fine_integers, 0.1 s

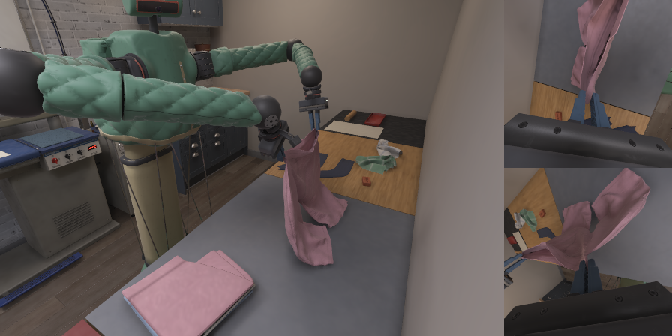R 715 -116 356, 0 56 -83, -1 -83 -56, 3. L 713 224 359, 25 -17 -95, -97 0 -26, 11. Base. Camera 1043 -835 709, -46 76 -45, 85 52 0
71513,-11594,35633,-25452,97,21,321,71272,22374,35854,-21334,21744,-4699,1123,0,0,0

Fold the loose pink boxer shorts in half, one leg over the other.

74385,-11621,38800,-25362,84,-27,0,74043,22349,38965,-21320,21723,-4722,545,3,3,3
